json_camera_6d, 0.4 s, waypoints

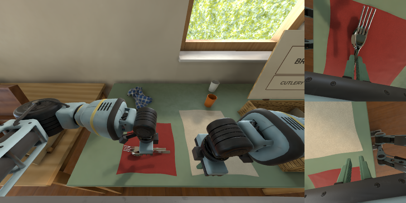R 179 232 389, 0 71 71, 0 71 -71, 20. L -22 212 464, -1 71 70, -1 -70 71, 7. Base. Head 0 45. Camera 531, 0 -71 -70
{"right": {"position": [0.179, 0.232, 0.389], "rotation": [1.000, 0.001, -0.005, -0.004, 0.706, -0.708], "gripper": 0.020}, "left": {"position": [-0.022, 0.212, 0.464], "rotation": [-1.000, -0.002, -0.009, -0.006, -0.701, 0.713], "gripper": 0.007}, "base": [0.000, 0.000, 0.000], "head": [0.002, 0.782]}

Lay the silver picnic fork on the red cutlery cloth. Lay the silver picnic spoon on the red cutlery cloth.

{"right": {"position": [0.179, 0.232, 0.389], "rotation": [1.000, 0.002, -0.005, -0.005, 0.706, -0.708], "gripper": 0.020}, "left": {"position": [-0.019, 0.214, 0.465], "rotation": [-1.000, 0.003, -0.006, -0.006, -0.705, 0.709], "gripper": 0.004}, "base": [-0.001, 0.000, 0.000], "head": [0.002, 0.784]}
